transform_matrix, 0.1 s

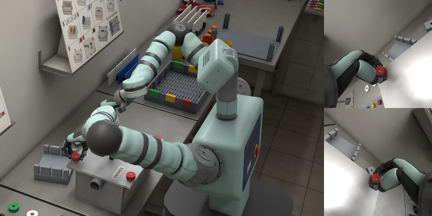R 479 -52 161, -1 1 -100, 99 -13 -1, 21, tips 14 22 104, 20 55 105, 5 56 105. L 479 176 162, 0 1 -100, -99 -11 0, 22, tips 13 -20 105, 20 -55 105, 5 -55 105. Base. Camera -193 1438 1256, 26 -81 -53, -93 -36 11
right matrix: 0.129 0.992 -0.005 0.479 0.992 -0.129 0.006 -0.052 0.005 -0.006 -1.000 0.161; gripper: 0.021; thumb: 0.014 0.022 0.104; index: 0.020 0.055 0.105; middle: 0.005 0.056 0.105
left matrix: 0.111 -0.994 0.002 0.479 -0.994 -0.111 0.007 0.176 -0.006 -0.003 -1.000 0.162; gripper: 0.022; thumb: 0.013 -0.020 0.105; index: 0.020 -0.055 0.105; middle: 0.005 -0.055 0.105
base: 0.000 0.000 0.000

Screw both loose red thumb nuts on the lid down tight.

right matrix: 0.506 0.862 0.004 0.481 0.862 -0.506 0.004 -0.052 0.006 0.002 -1.000 0.162; gripper: 0.007; thumb: 0.014 0.024 0.104; index: 0.019 0.055 0.105; middle: 0.005 0.055 0.105
left matrix: -0.303 -0.953 -0.008 0.478 -0.953 0.303 -0.001 0.177 0.003 0.007 -1.000 0.161; gripper: 0.008; thumb: 0.013 -0.022 0.105; index: 0.020 -0.054 0.105; middle: 0.006 -0.055 0.105
